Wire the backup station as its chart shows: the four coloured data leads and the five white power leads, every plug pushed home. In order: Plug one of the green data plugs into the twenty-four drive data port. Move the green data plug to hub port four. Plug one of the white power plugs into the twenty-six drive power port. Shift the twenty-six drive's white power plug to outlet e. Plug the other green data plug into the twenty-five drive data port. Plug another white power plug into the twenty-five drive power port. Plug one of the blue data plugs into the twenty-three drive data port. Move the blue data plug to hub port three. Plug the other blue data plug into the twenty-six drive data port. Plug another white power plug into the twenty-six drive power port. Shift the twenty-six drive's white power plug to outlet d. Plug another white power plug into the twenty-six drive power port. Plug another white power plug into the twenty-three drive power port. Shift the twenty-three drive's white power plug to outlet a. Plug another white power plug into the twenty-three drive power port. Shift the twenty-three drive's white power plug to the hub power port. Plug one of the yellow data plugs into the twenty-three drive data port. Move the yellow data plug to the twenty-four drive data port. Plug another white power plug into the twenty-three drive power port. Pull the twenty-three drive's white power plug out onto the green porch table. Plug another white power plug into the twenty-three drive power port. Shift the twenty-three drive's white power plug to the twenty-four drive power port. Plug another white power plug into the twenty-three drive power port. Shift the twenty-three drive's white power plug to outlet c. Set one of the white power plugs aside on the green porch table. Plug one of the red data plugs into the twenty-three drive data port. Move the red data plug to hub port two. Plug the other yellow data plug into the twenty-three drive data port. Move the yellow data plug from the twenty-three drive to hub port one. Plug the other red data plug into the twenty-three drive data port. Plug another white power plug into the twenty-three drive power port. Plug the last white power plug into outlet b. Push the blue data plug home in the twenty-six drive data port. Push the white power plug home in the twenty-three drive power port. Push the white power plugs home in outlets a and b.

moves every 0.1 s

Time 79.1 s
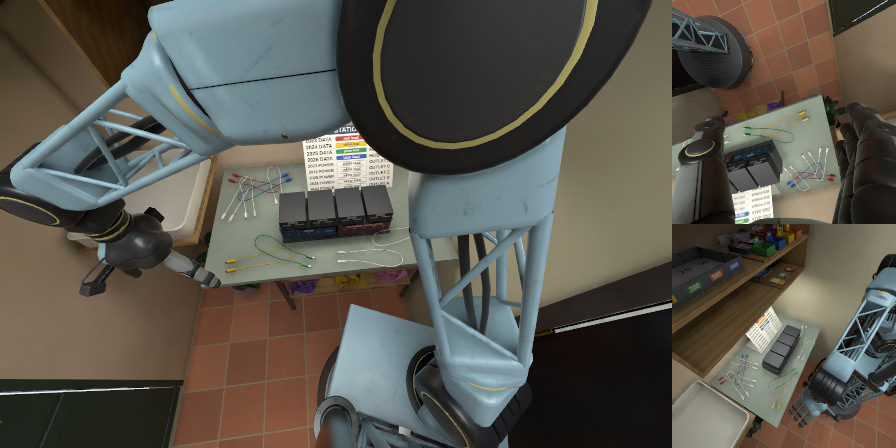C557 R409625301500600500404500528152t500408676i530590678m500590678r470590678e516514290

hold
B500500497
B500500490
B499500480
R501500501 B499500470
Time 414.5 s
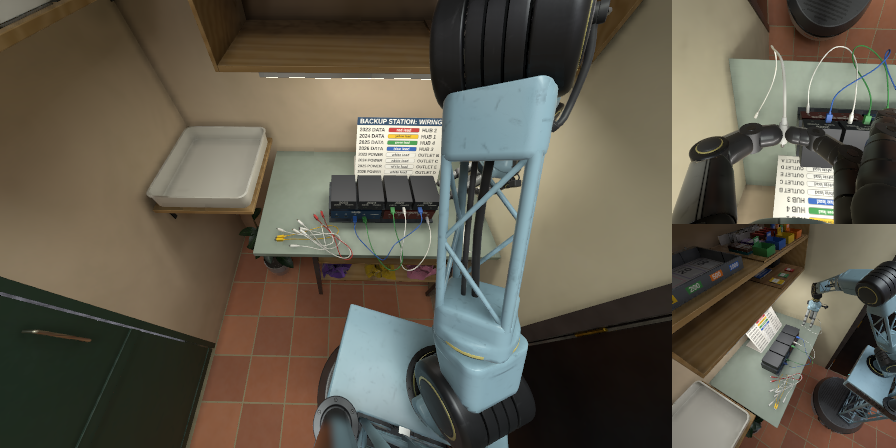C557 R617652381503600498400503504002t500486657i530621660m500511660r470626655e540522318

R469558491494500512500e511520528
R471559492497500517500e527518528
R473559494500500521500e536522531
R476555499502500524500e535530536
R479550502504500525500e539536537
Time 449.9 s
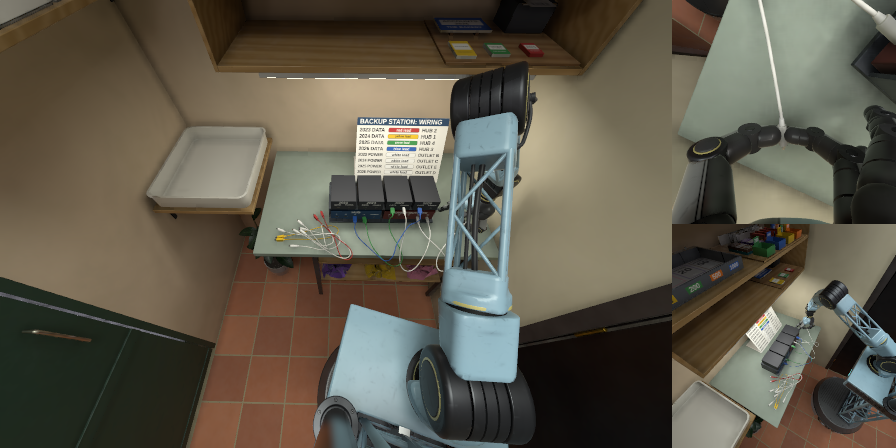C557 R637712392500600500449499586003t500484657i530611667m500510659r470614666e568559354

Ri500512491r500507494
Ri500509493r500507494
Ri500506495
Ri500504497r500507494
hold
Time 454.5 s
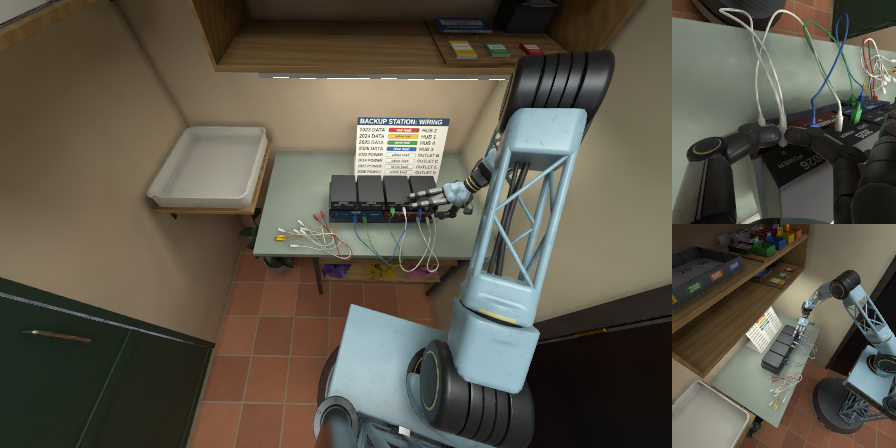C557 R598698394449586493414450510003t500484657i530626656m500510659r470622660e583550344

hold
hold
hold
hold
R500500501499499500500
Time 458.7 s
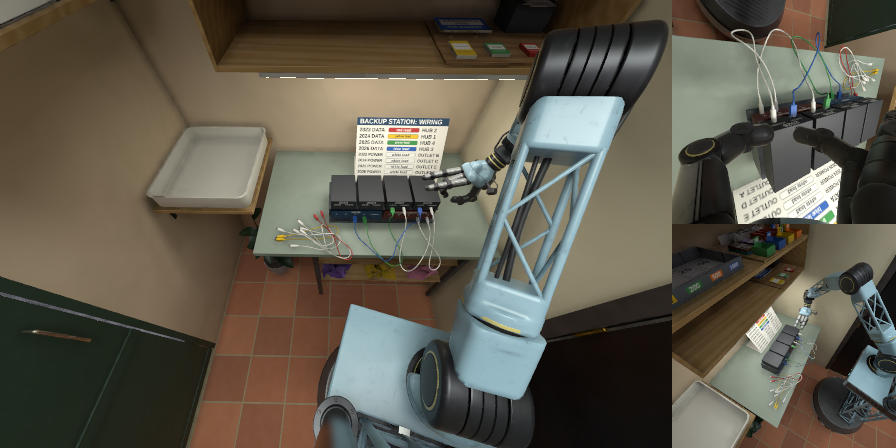C557 R605673395450586492414450510023t500476658i530625657m500521660r470624657e582539336

hold
hold
hold
R489495497
R477491493
R465485489501499501500
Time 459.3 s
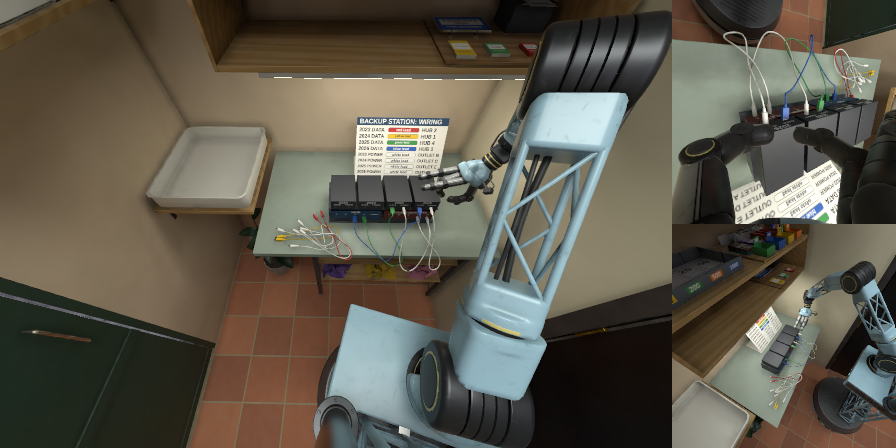C557 R599671393449586491414450509023t500476658i530625657m500521660r470624657e579537334

R458483487501498502500
R451481485502497503500
R444481484503496504500
R440483485504496505500
R439487487505495505500
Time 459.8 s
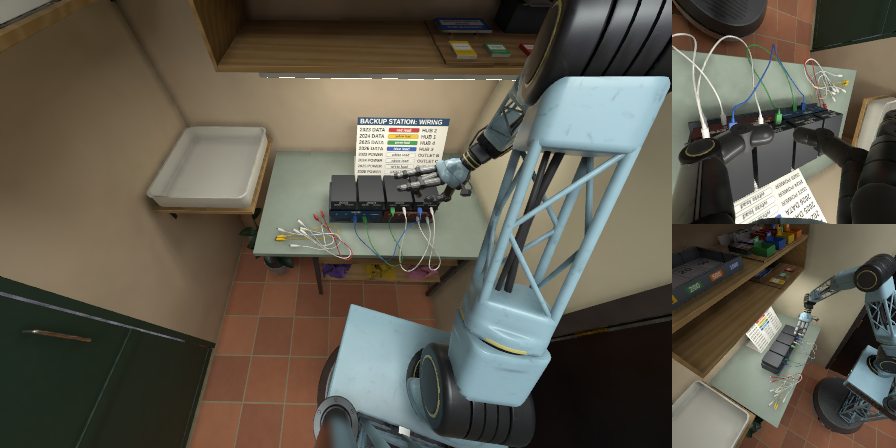C557 R572662386445583493417445502023t500476658i530625657m500521660r470624657e568525322

R438494491505494505500
R436500494506494505500e487490488
R436506498506494504500e488494493
R437509501507494503500
R436510502507494503500
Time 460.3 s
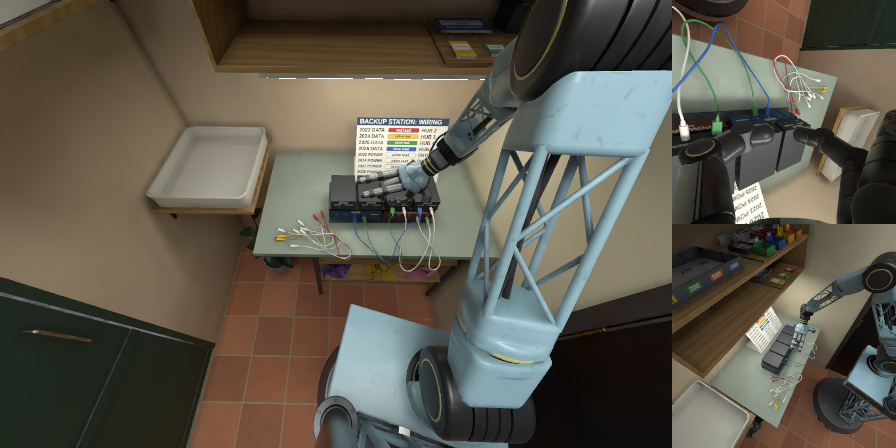C557 R539664384440580496421441486023t500476658i530625657m500521660r470624657e560520316

R435510502508494502500
R436509501508494501500
R436507501508494499500
R435506501507494498500
R434506501507495496500
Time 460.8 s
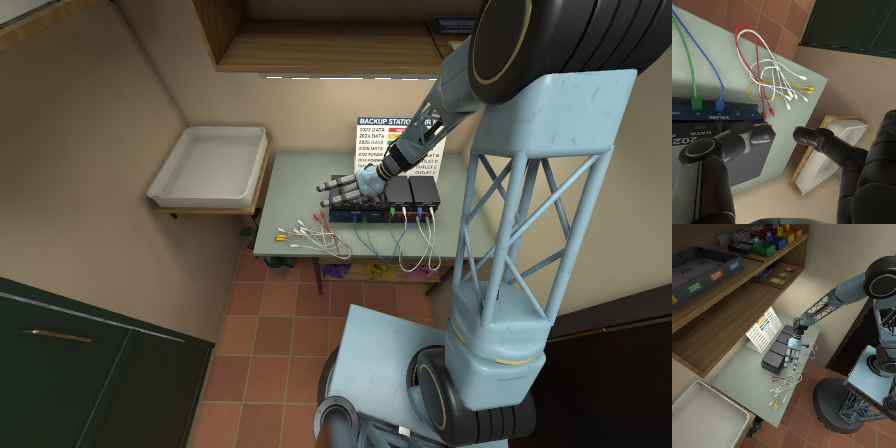C557 R506668384442581499423444470023t500476658i530625657m500521660r470624657e549520316

R435507501507495494500
R436509501507494493500
R438512501506494491500
R441516502505494490500e464510503
R447519502504494489500e462513505
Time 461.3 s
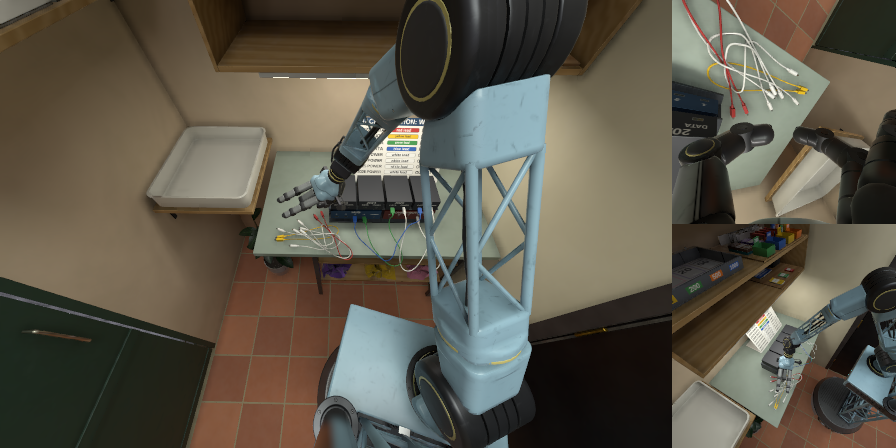C557 R475674385455589501419459457023t500476658i530625657m500521660r470624657e532522316

R454521503503494489500
R458522502503494489500
R460522502503495489500
R463523502502495488500
R465524502502494487500
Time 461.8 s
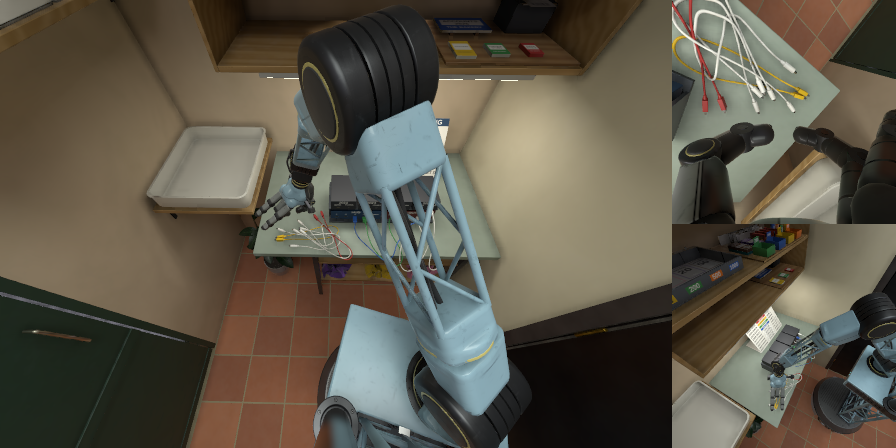C557 R455686386473596500418477448023t500476658i530625657m500521660r470624657e506532316

R464528503502493486500
R463531503501493485500
R469535502501493485500
R478536501501493486500e441546485
R489533500501495490500e452540485
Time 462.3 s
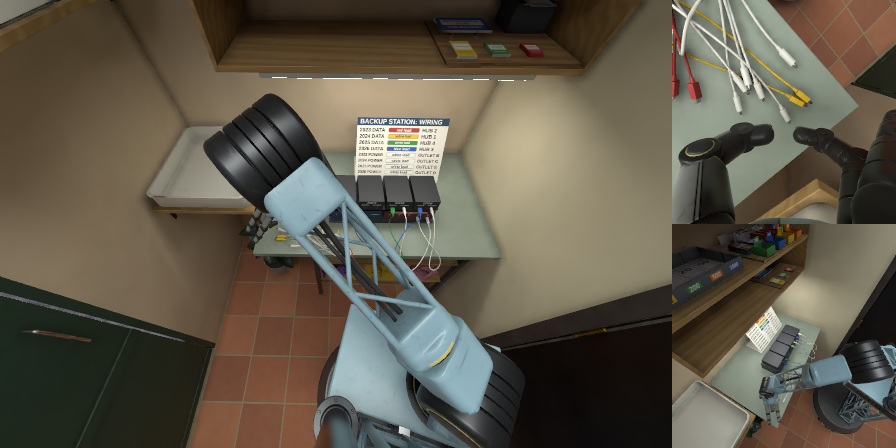C557 R440703387498600499422498437023t500476658i530625657m500521660r470624657e477552312

R496527500e467530489
R501518501e484517495
hold
hold
hold
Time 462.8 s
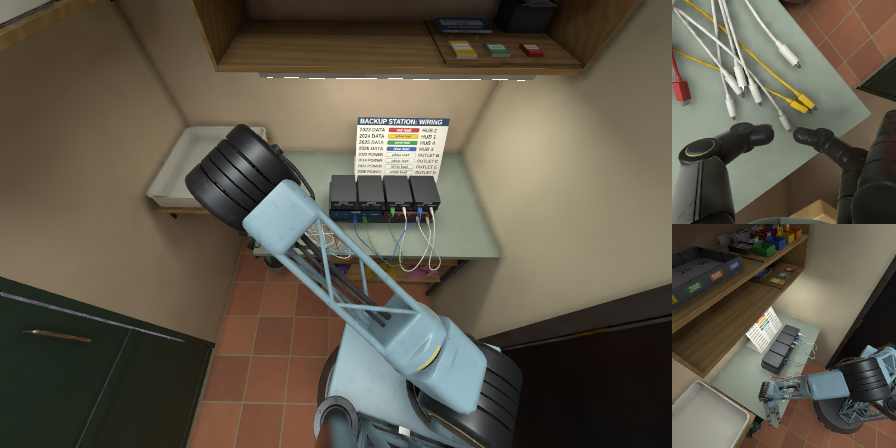C557 R440709387500600500423500437023t500476658i530625657m500521660r470624657e468561309

hold
hold
R500501500
R500504500
R499506500
R499506501e494507499
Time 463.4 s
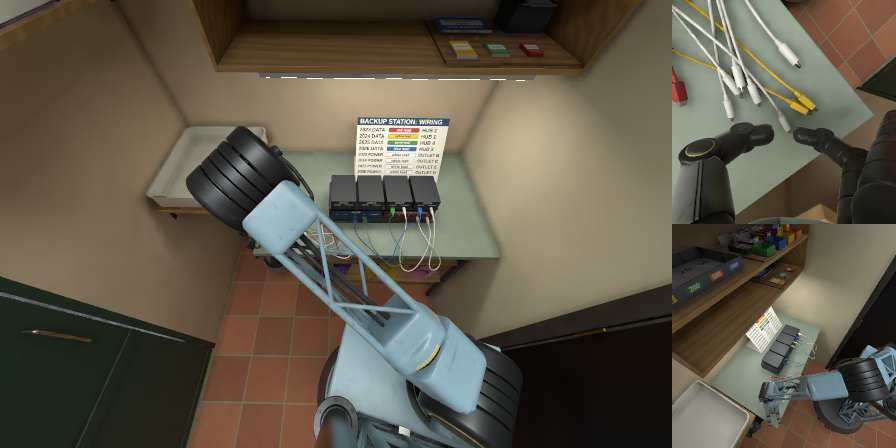C557 R439711387500600500423500437023t500476658i530625657m500521660r470624657e467562309

R499505501
R499505500
R500506501
R500506501e495507499
R499506501
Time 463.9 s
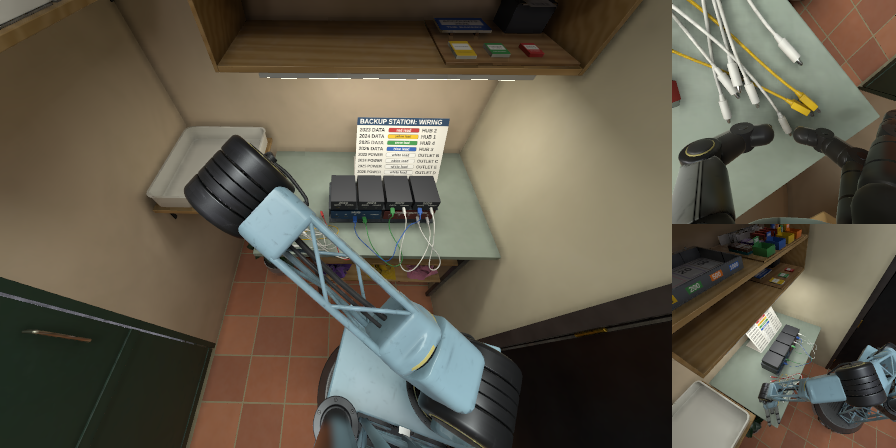C557 R439714388500600500423500437023t500476658i530625657m500521660r470624657e465565309

R499505500
R499505500500499500500
R500506501
R499506501
R499506501
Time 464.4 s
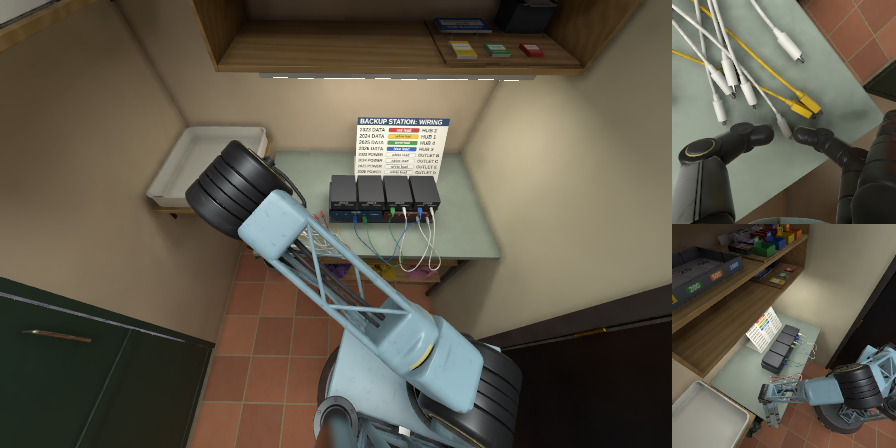C557 R438717388500600500423500436023t500476658i530625657m500521660r470624657e464568310

R499505500
R499505500
R500504500
R501504500
R501505500
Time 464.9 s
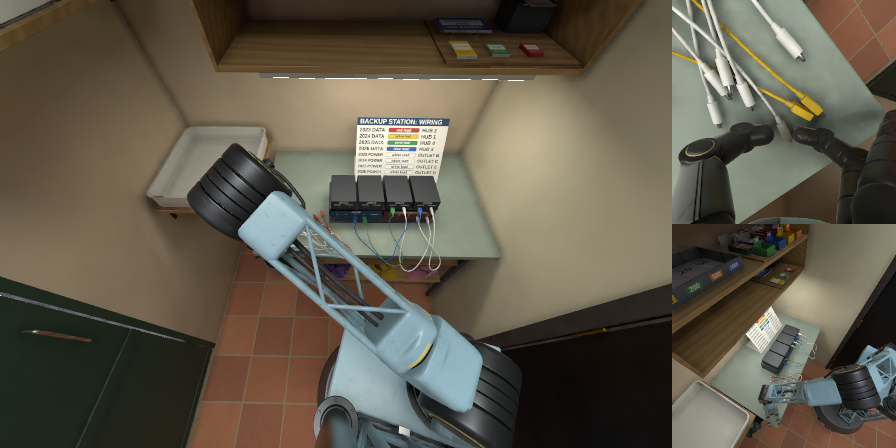C557 R438719388500600500423500436023t500476658i530625657m500521660r470624657e463569310

R500505500
R500505500
R501504499
R501504499
R501504500
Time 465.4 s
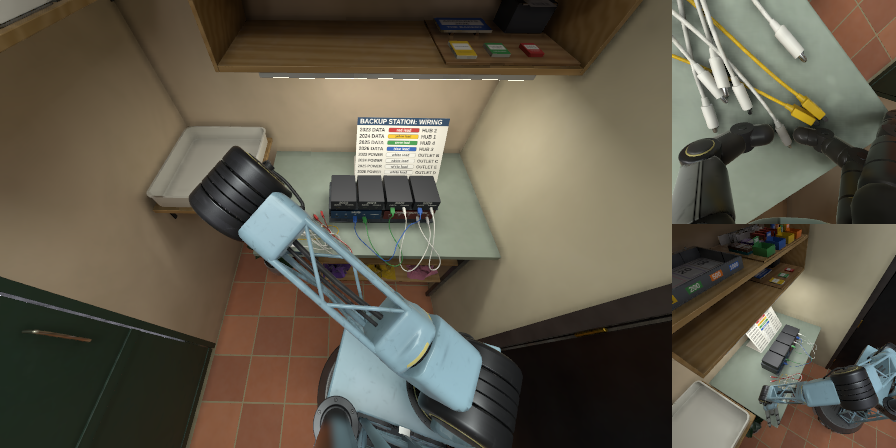C557 R438722388500600500423500436023t500476658i530625657m500521660r470624657e463571311

R500505500
R500500500
hold
hold
hold
hold
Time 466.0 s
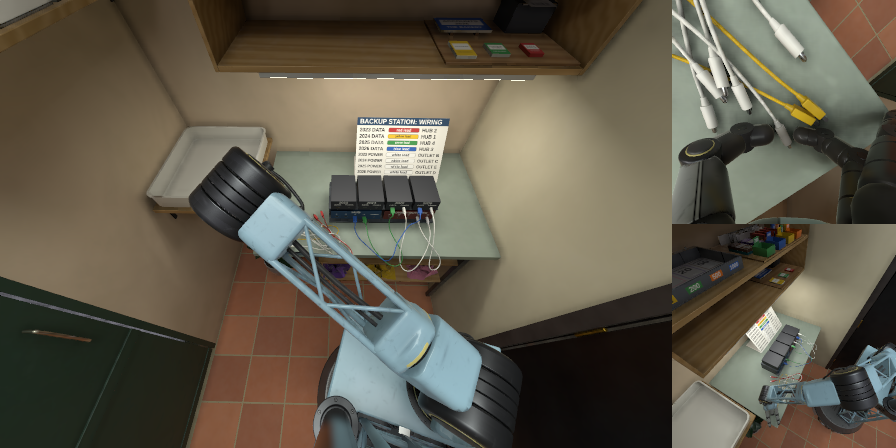C557 R438722388500600500423500436023t500476658i530625657m500521660r470624657e462571311

Rt500501500
Rt500502500m500498500
Rt500505500m500495500
hold
Rt500504500m500495500
Rt500503500m500495500
Rt500503500m500495500
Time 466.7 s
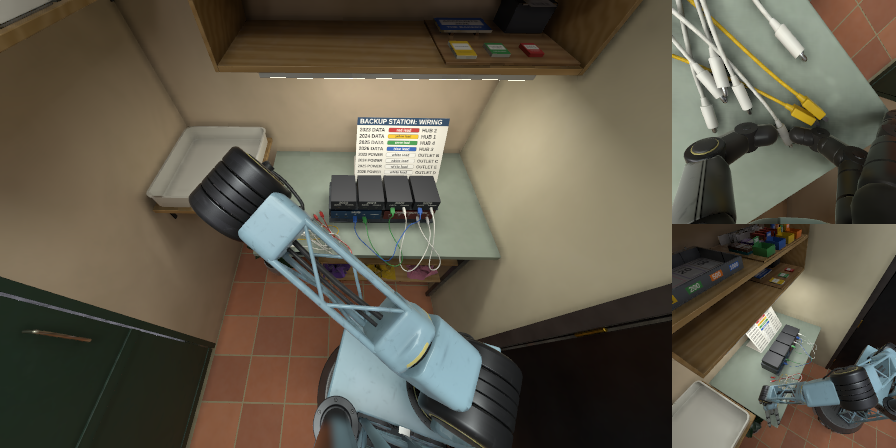C557 R438722388500600500423500436012t500480658i530625657m500516660r470624657e462571311

R500501500t500499500m500499500
Rt500506496i500497502m500489493r500496503
Rt500513492i500494505m500479486r500493506
R501500500t500517489i500492506m500474481r500493506
Ri500492506m500477484r500492506
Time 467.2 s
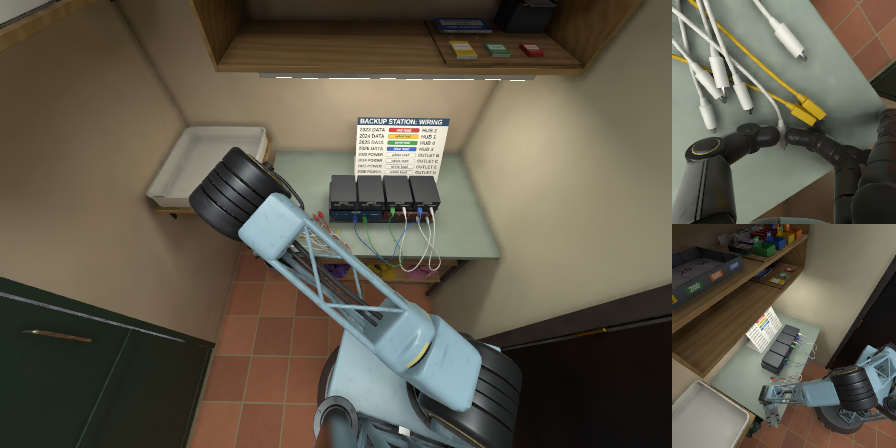C557 R438722388500600500423500436004t500483656i530621660m500511658r470620661e463571311

R501500500t500517490i500492506m500475483r500492506
Rt500517491i500492506r500492506
Ri500492506m500474483r500492506
hold
Ri500492505r500492506
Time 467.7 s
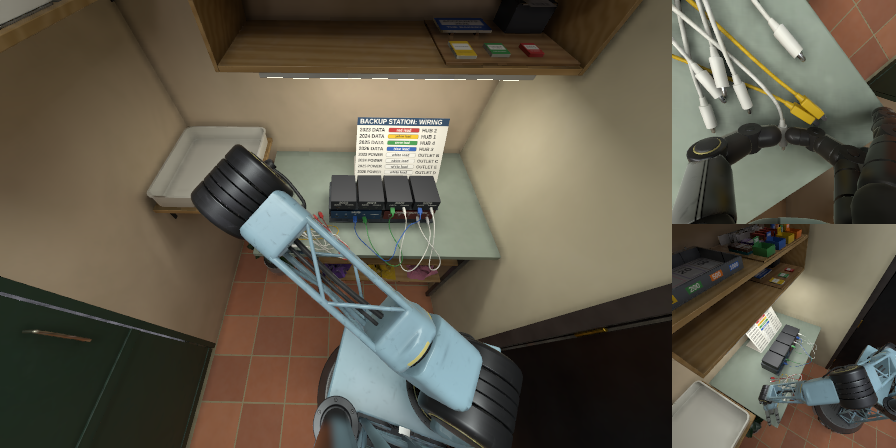C557 R438722388499600499423498436003t500485656i530616664m500511659r470616664e463571312

hold
Ri500492505r500492505
hold
Ri500492505r500492505
hold
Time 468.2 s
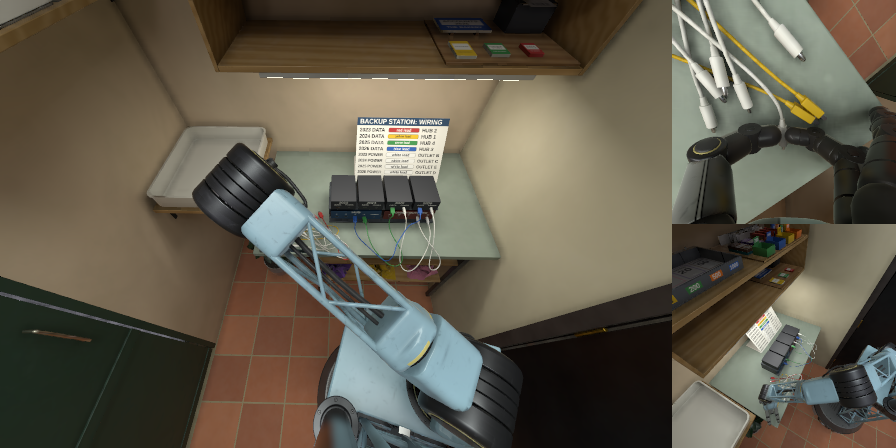C557 R438721388498600499423498436003t500485657i530612666m500511659r470613666e464571312

R500499500500500500500i500492505r500492505
R501498500501500498500
R501496500502500497500i500492505r500492505
R500491499i500492505m500474481r500492505
R501485500i500492505r500492505
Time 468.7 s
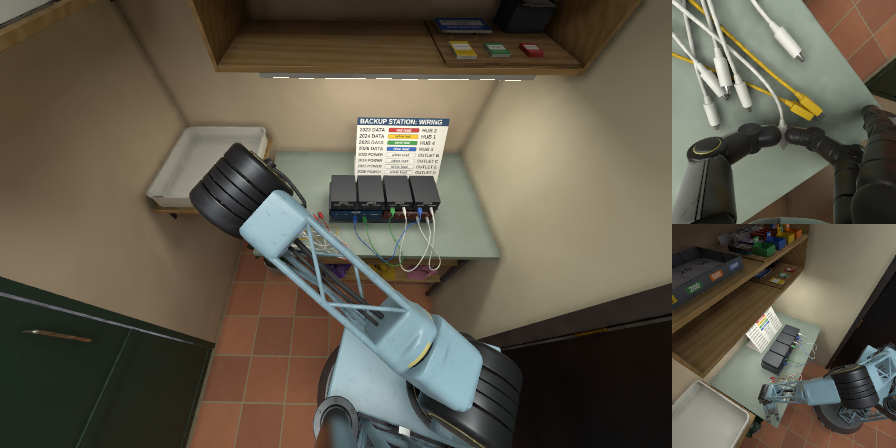C557 R438719388499600499423499436003t500485657i530604671m500511659r470605671e464569311

R501479501i500491504r500493504
R499479499501500499500
R499487499
hold
hold
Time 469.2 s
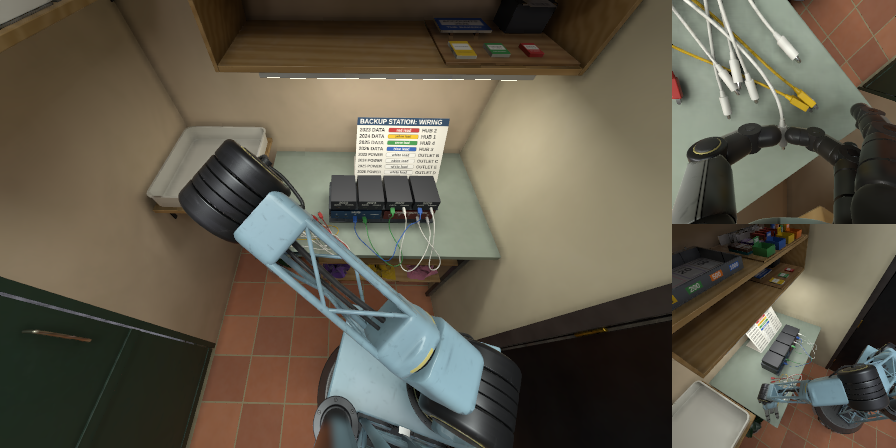C557 R438712388500600500423500436003t500485657i530595676m500511659r470599675e464565307

hold
hold
Ri500502500r500502498
R500500500i500513493r500515490
Ri500518490r500518489
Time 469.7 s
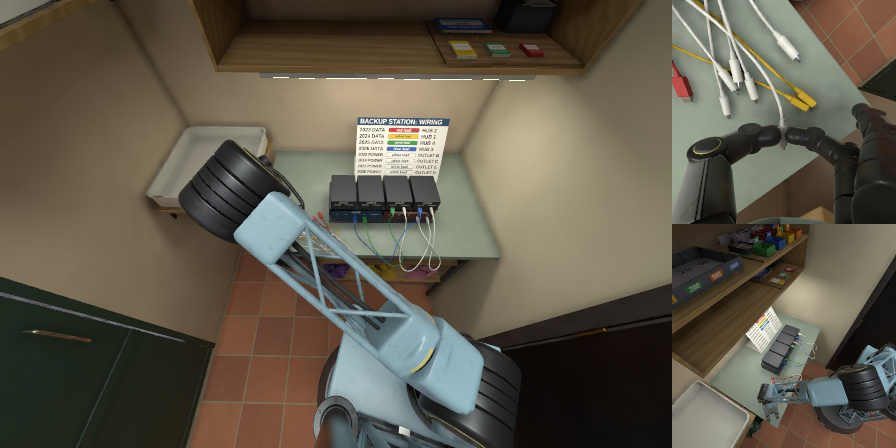C557 R438712388500600500423500436003t500485657i530598674m500511659r470601673e463565307

Ri500518489r500517489
Ri500517488r500515489
Ri500513490r500511490
Ri500510492r500508493
Ri500506495
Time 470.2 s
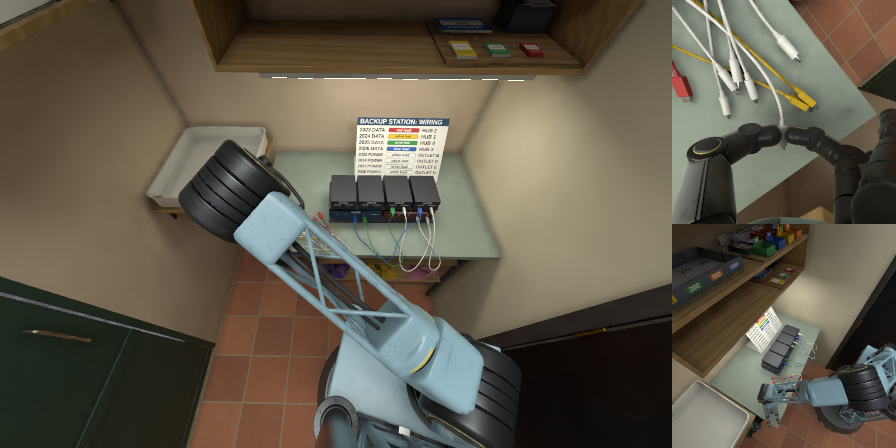C557 R438712388500600500423500436003t500485657i530622659m500511659r470623658e463566307

hold
hold
R502493502
R504485504
R506477506501500501500
R507472507502499503500
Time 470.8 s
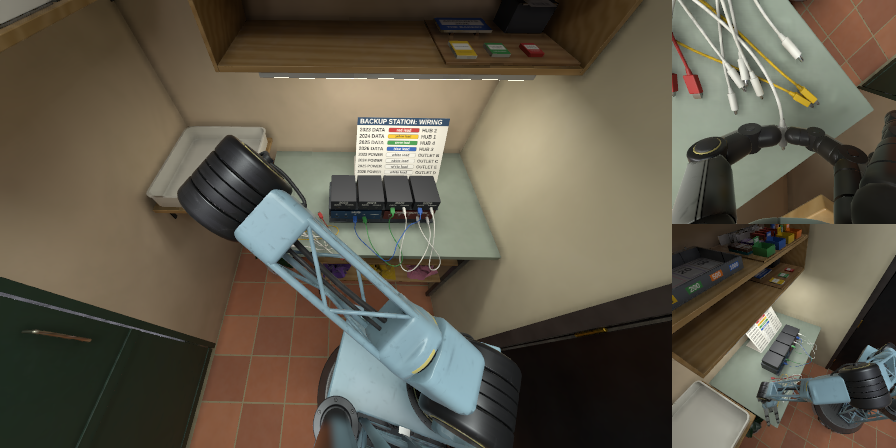C557 R439707390500600501423500436003t500485657i530626656m500511659r470626655e465562306

R508468508504497505500e522470499
R509464509505496507500
R509463509506495509500
R509463509506494510500
R508463509506494510500
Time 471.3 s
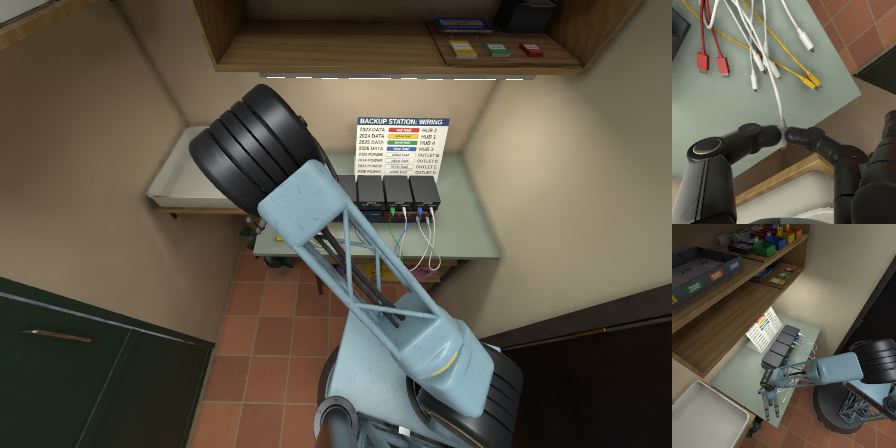C557 R443691394488599508428497431003t500485657i530626656m500511659r470626655e479545306

R508462509506494509500
R506462509506494509500
R506463509506494509500
R507463510506494508500
R508463509505494508500
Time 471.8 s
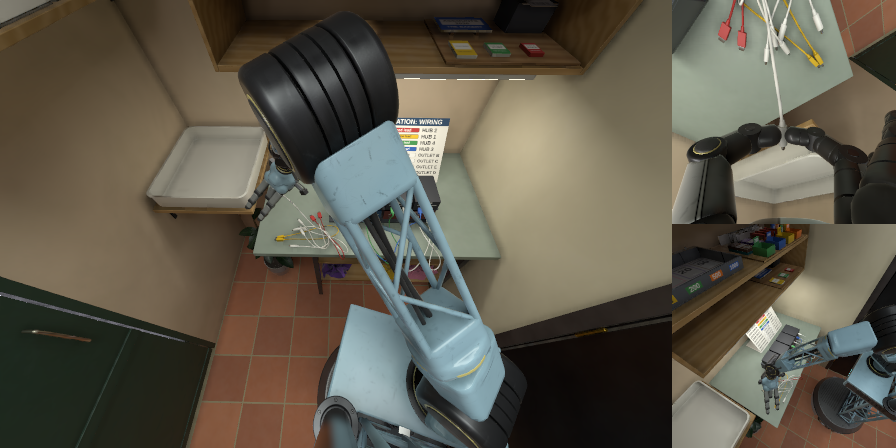C557 R446670399470594518437494422003t500485657i530626656m500511659r470626655e497530305

R507463509505494507500e534479499
R508463509505495506500e532481497
R509463509504495505500
R509463508503495504500
R509463508503495503500
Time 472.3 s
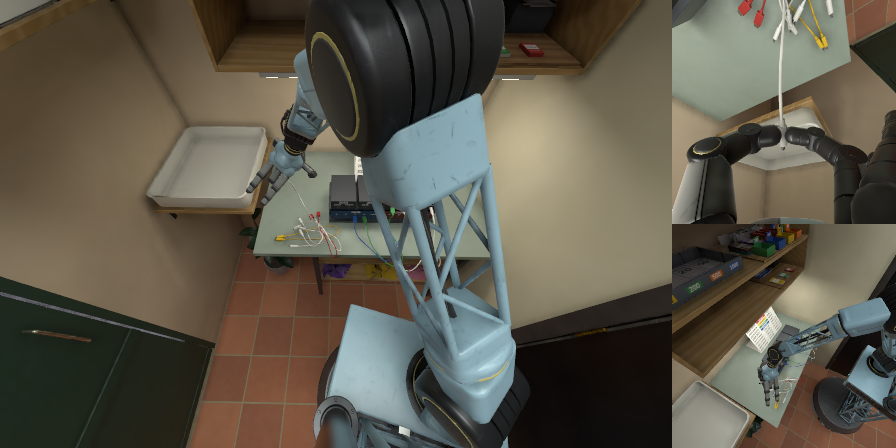C557 R450651404459589522445495416003t500485657i530626656m500511659r470626655e512521303

R509463506503495503500
R509463506502495502500
R510462506502495501500
R509462505501495499500
R508462504501495499500
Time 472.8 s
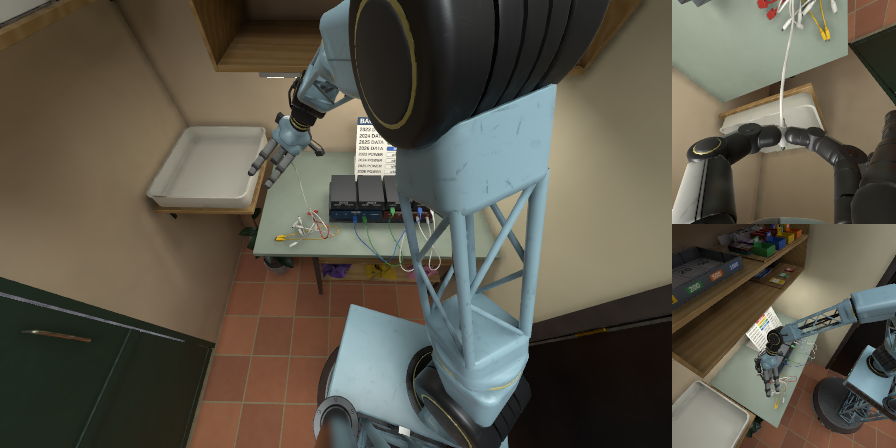C557 R454632407455587521453498412003t500485657i530626656m500511659r470626655e519516297

R508464504501496499500
R507467504500496498500
R506471503500496498500
R504474502500497498500
R504479502500498499500
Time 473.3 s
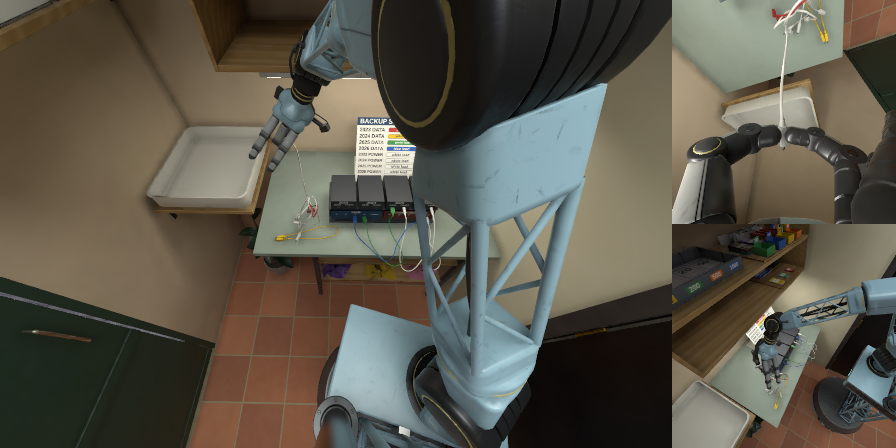C557 R458616408456588519460500408003t500485657i530626656m500511659r470626655e522513294

R503484501499498499500
R502492501
hold
hold
hold
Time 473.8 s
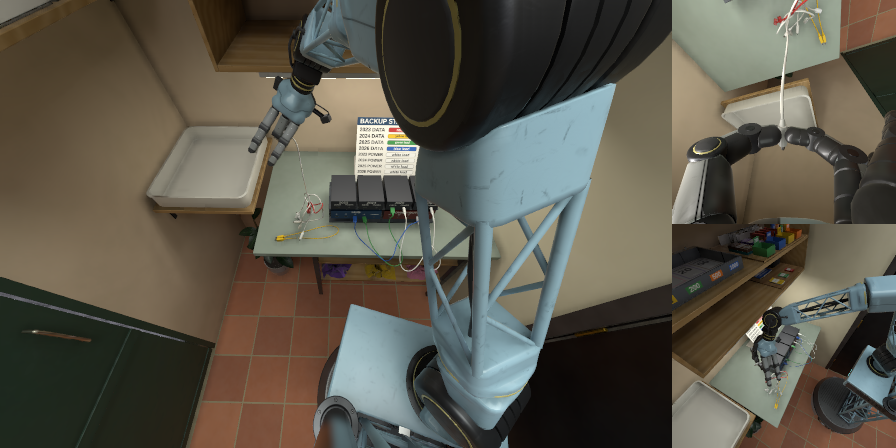C557 R458612409456588518461499408003t500485657i530626656m500511659r470626655e523513293

hold
hold
hold
hold
hold
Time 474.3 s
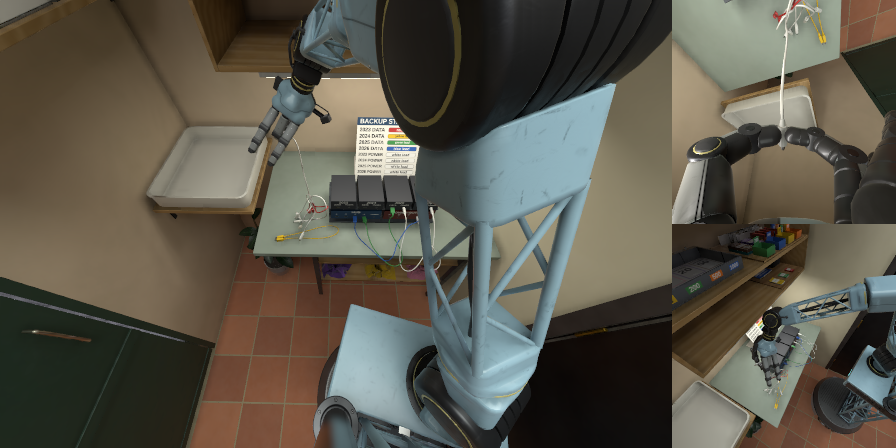C557 R458612409456588518461499408003t500485657i530626656m500511659r470626655e523513293

hold
hold
hold
hold
hold
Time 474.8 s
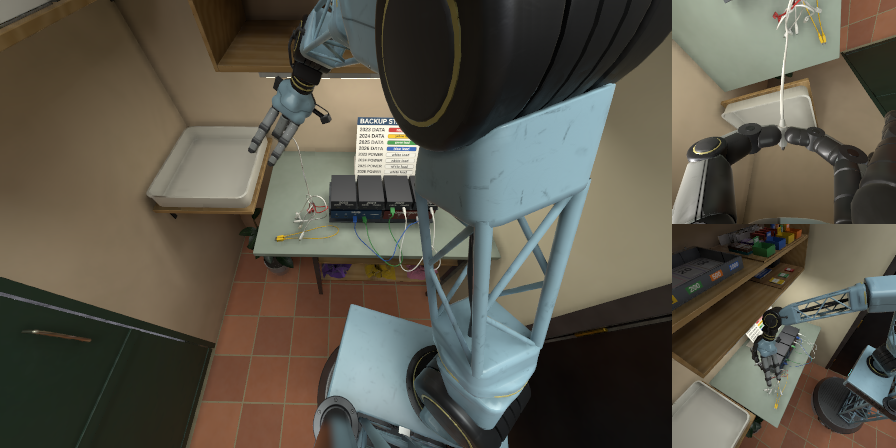C557 R458612409456588518461499408003t500485657i530626656m500511659r470626655e523513293

hold
R500494500502500502500
R499488500503499504500
R498481500504498507500
R497477500504498509500
